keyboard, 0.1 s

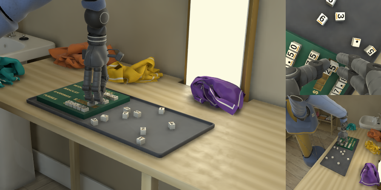R -135 565 1450, 0 100 -1, -29 -1 -96, 12, tips 0 -18 176, 15 15 177, -15 18 178. Base. Camera 629, 1 36 93, 100 -2 0

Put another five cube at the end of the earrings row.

> x3
